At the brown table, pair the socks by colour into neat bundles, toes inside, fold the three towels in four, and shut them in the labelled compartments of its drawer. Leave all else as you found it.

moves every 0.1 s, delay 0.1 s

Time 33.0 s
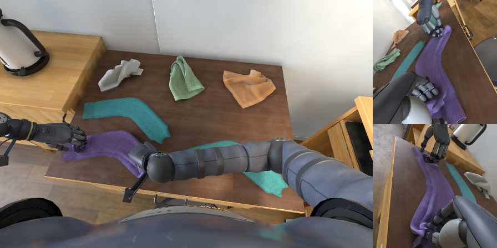C562 R462660293498600502426498567003t515534625i521551626m504552626r487548622l472549609e561615286 L395660309502600500402502481045t515483625i521423625m504423625r487422621l472421609e365575240 E500562

Rt505539482
Ri498480490
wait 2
R500500502499500499500i498479490
R498497503
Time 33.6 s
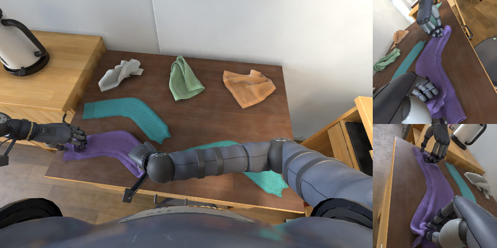C562 R462660293499600501426498567003t515534625i521552626m504552626r487548622l472549609e561615286 L395660309502600500402502481045t515483625i521423625m504423625r487422621l472421609e365575240 E500562

R496493504499500498500
R495489505498500497500
R494488506498500497500
R493489506498499498500
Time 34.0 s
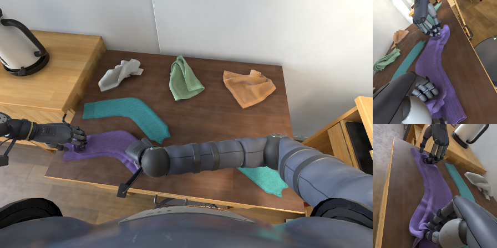C562 R460657295502600499426502567003t515534625i522552626m504552626r487548622l472549609e559614288 L395660309502600500402502481045t515483625i521423625m504423625r487422621l472421609e365575239 E500562

R493490506497499497500
R492491507497500497500
R491491507497499497500
R491492508497499496500
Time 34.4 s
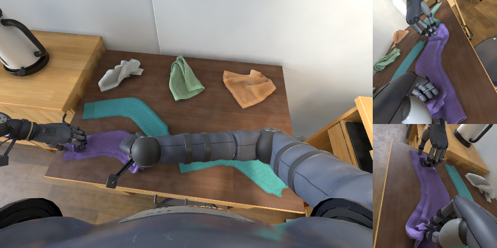C562 R457653297506600495426508566003t515534625i522552626m504552626r487548622l472549609e553611291 L395660309502600500402502481045t515483625i521423625m504423625r487422621l472421609e365575239 E500562

R491495508497499496500
R490499508496500496500
R490502509496500496500
R490504508497500496500
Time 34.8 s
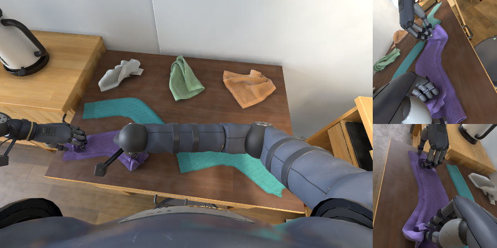C562 R453651301513599489426517565003t515534625i522552626m504552626r487548622l472549609e547608294 L395660309502600500402502481045t515483625i521423625m504423625r487422621l472421609e365575239 E500562

R491506508497500496500
R492507508497500496500
R492508508497500496500e486493502
R492509507497500497500e487494502
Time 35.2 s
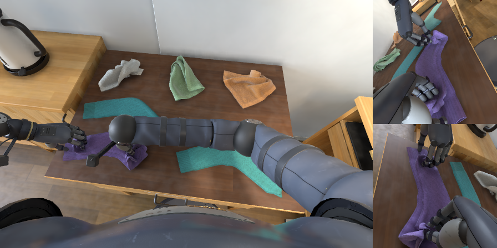C562 R449654304519597484427525564002t515535625i522552626m504552626r487548622l472549609e540606294 L395660309502600500402502481045t515483625i521423625m504423625r487422621l472421609e365575239 E500562

R494509505497500497500
R496507503498500498500
R497505503499500499500
R498504502499500499500
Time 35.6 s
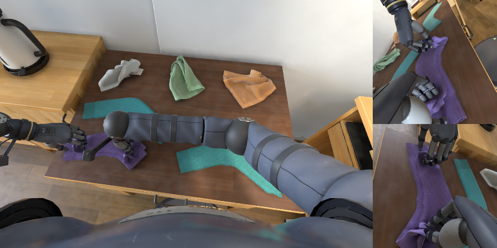C562 R447657306523595480428530563002t515534625i522552626m504552626r487548622l472549609e535604295 L395660309502600500402502481045t515483625i521423625m504423625r487422621l472421609e365575239 E500562

hold
hold
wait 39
Rt504537483i497480491
Rt502526489i498489495m501496497r500505500l499505501e500497503
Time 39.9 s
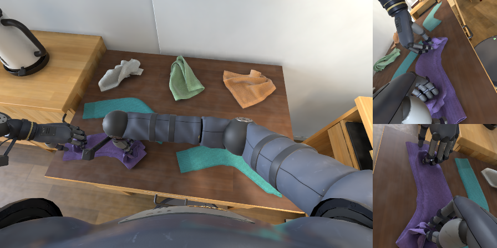C562 R446658306524595480428531562002t515534625i522552626m504552626r487548622l472549609e533604295 L395660309502600500402502481045t515483625i521423625m504423625r487422621l472421609e365575239 E500562

Rt500506497i499506500m500507499r500512500l499511501
Rt500494499i499513499m500514500r500516501l500518501
Rt500491500i500512499m500513500r501510499l501512500
Rt500490500i500511499m500509500r500508499l501505499
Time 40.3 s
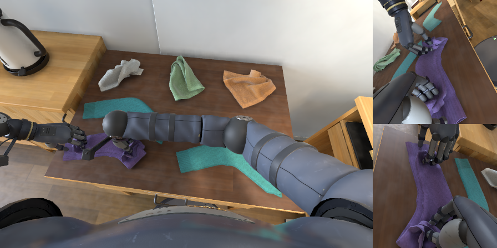C562 R446658307524595480428531562009t515535624i521558626m504560625r487559622l471560611e533603295 L395660309502600500402502481045t515483625i521423625m504423625r487422621l472421609e365575239 E500562

Rt500496500i500504500m500502500l501504499
hold
Re500497502
R500499500i500499500
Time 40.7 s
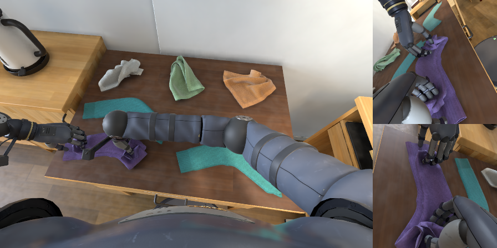C562 R446658307524595480428531562026t515527624i521567625m504567625r487566621l472568610e533603295 L395660309502600500402502481045t515483625i521423625m504423625r487422621l472421609e365575239 E500562

R500499501e499494505
R500499501e499495505
R500498501
hold
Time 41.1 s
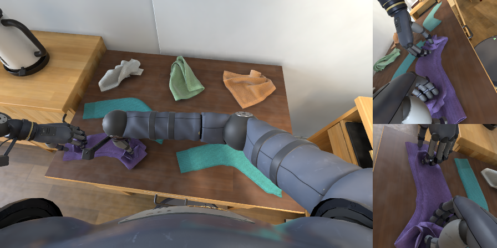C562 R446658307524595480428531562025t515527624i521566625m504567625r487567621l472569610e533601297 L395660309502600500402502481045t515483625i521423625m504423625r487422621l472421609e365575239 E500562

R500499500
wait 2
R499499500t500499500i500501500m500501500r500502500l500501500 Lt500498500i500501500m500501500r500501500
R498493500501500501500t500491500i500510500m500509500r500510500l500509500 L500496500t500496500r500506500l500506500
R498485501502500502500t500490500i500510500m500510500r500510500l500510500 L500490500t500491499i500504500m500502500
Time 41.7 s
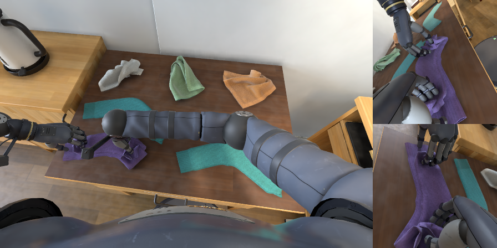C562 R446657307524595480428531562025t515527624i521567625m504567625r487567621l472569610e533601297 L395660309502600500402502481044t515483625i521423625m504423625r487423621l472421609e365575239 E500562

R500477502503500504500 L501483500t500498500i500501500m500501500r500505500
R504472501505500506500 L503478500500501500500t500502500i500501500m500501500r500498500l500497500
R516477499506500506500 L505478500500503501500
R527484497505500506500 L509482501500505501500
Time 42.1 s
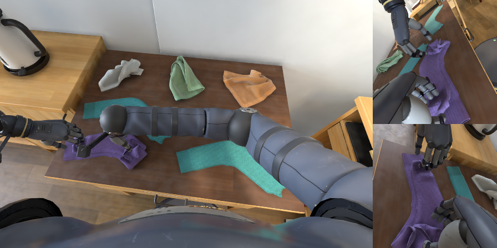C562 R446648308518597485427523564044t515517624i521576625m504577625r487577621l472579610e537600299 L396654309502600501402502482038t515478624i521426625m504425625r487428621l472426609e363569239 E500562

R533490497503500505500e538503505 L511486501500506500500
R534493497503500503500e538501503 L511489502499507500500
R533495497503500503500e536501500 L511492502499507501500
R532496497502500503500 L511493501500507501500
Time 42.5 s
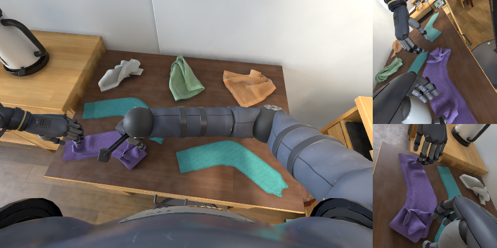C562 R459642307510599492425513565045t515517624i521576625m504577625r487577621l472579610e552601301 L399647310501600500400501491040t515480624i521426625m504425625r487425621l472423609e362567241 E500562

R533497497501500502500 L511494500500506500500
R534498497501500502500 L512494501500506500500
R534499498502500502500 L512495500500507500500
R534500499 L512496500500507500500
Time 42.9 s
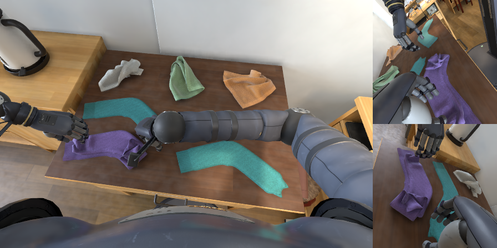C562 R475641305505600495425507566045t515517624i521576625m504577625r487577621l472579610e574602298 L405644310500600500400500502040t515480624i521426625m504425625r487425621l472423609e364571243 E500562

R533500499501500501500 L513498500500507500500
R533500499501500501500e536492491 L513498499500507500500
R533500499501500501500e536490490 L513497498500507500500
R533500498501500501500e536491486 L513497498500508500500
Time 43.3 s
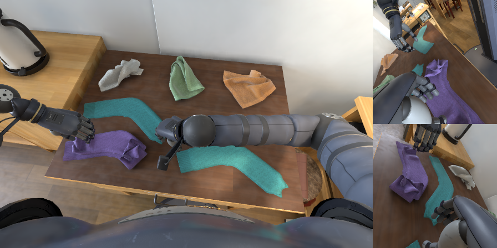C562 R488641305504600497425505566045t515517624i521576625m504577625r487577621l472579610e586600295 L410643310500600500401500512040t515480624i521426625m504425625r487425621l472423609e365575244 E500562

R533501498501500501500e536490484 L514498498500508500500
R534501499501500501500 L515498498500507500500
R534501499 L515498497500507500500
R533500499500500501500 L514499497500508500500
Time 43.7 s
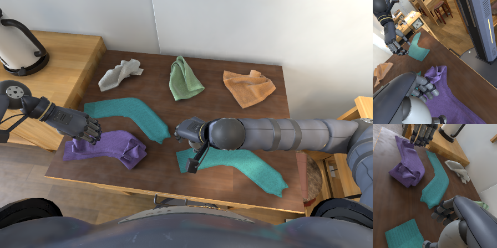C562 R503641304502600499425502566045t515517624i521576625m504577625r487577621l472579610e602595288 L416642309500600500403500523040t515480624i521426625m504425625r487425621l472423609e366578247 E500562

R533501499 L514499497500508500500
R532502500501500501500 L515499496500508500500
R529501500 L514499496500507500500
R525501500 L512499497500506500500
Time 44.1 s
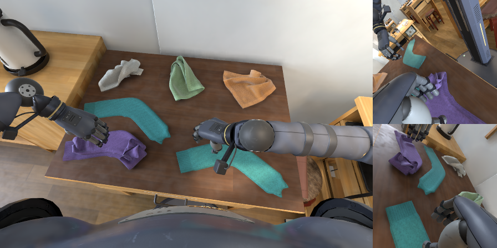C562 R518642304500600500425500566045t515517624i521576625m504577625r487577621l472579610e616588277 L423641307500600500406500535040t515480624i521426625m504425625r487425621l472423609e368583250 E500562

R519501500 L508500498500505500500
R513501500 L506500498500503500500
R507501500 L503500499
hold
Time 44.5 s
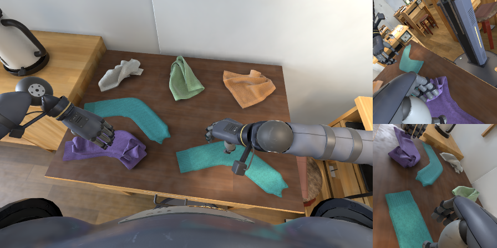C562 R526642304500600500425500566045t515517624i521576625m504577625r487577621l472579610e623582271 L427641306500600500409499542040t515480624i521426625m504425625r487425621l472423609e370585252 E500562

hold
hold
L505500499500502500500t500497500i500501500m500501500r500504500l500504500
L510501497500504500500t501487498i500506499m500503499
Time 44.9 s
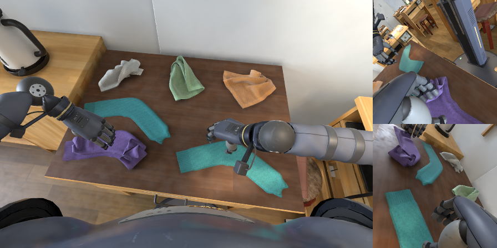C562 R527642304500600500425500566045t515517624i521576625m504577625r487577621l472579610e624582270 L427641306499600500409499542040t515480624i521426625m504425625r487425621l472423609e370585252 E500562

L515502496500505500500t500497500i500502500m500501500
L519503496500506501500t500488497i500507499m500504499
L521505495501506501500t499504501i500500501m500502501
L521506495501506501500t500497500i500502500m500501500
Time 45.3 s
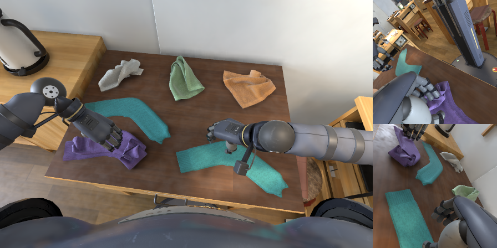C562 R527642304500600500425500566045t515517624i521576625m504577625r487577621l472579610e624582271 L434642305499600501413498550025t516470623i521432625m504429625r487429621l472427609e373589254 E500562

L520507495501506501500t500507501i500498500m500500501
L519509495501506501500i500499500
L518510495501506501500m500501500
L518510495501506501500
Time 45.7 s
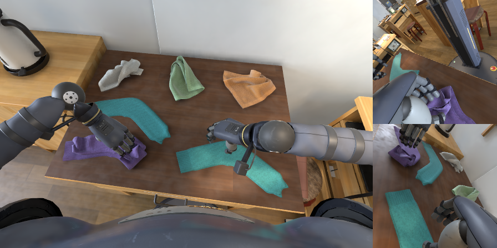C562 R527642304500600500425500566045t515517624i521576625m504577625r487577621l472579610e624582271 L443646302497600502419496558031t515476624i521430625m504429626r487429621l472427609e377595258 E500562

L518511495501506501500
L518512495501506502500
L516514495501506502500
L513516496501505501500
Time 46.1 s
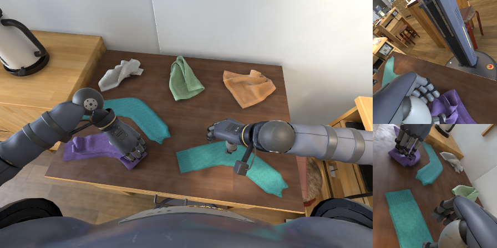C562 R527642304500600500425500566045t515517624i521576625m504577625r487577621l472579610e624582271 L451651300495600504424493565032t515477624i521430625m504430625r487429621l472427609e382600261 E500562

L508516498501503500500
L503515499
L501512499
L500509499500500500500
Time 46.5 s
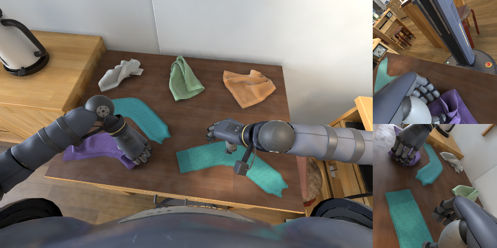C562 R527642304500600500425500566045t515517624i521576625m504577625r487577621l472579610e624582270 L454658299495600505427492568032t515477624i521430625m504430625r487429621l472427609e386604262 E500562

hold
L500501500
Lt500500501
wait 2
L500501500
L500502500
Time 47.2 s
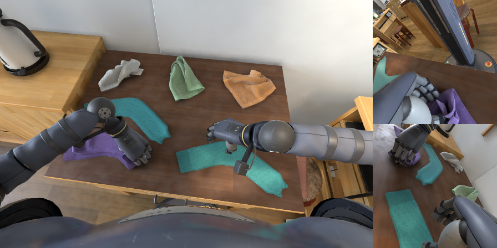C562 R527642304500600500425500566045t515517624i521576625m504577625r487577621l472579610e624582271 L454660299494600505427492568032t515477625i521430625m504430625r487429621l472427609e386605261 E500562

L500502500t499500500
L500502500
hold
L500502500
L500503500
hold
Lt499501499
hold
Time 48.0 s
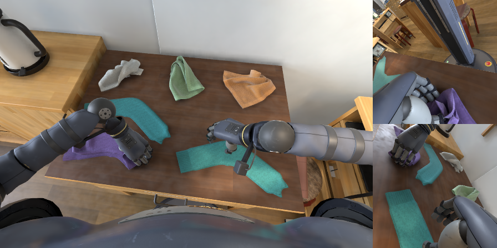C562 R527642304500600500425500566045t515517624i521576625m504577625r487577621l472579610e624582271 L454660299494600506427492568032t515477624i521430625m504430625r487429621l472427609e387605261 E500562

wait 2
Lt500498501i500504500m500504500r500504500l500504500
L499502501t500497501i500505500m500505500r500505500l500505500
Li500505500m500505500r500505500l500505500
L498502502t500496500i500505500m500505500r500505500l500505500
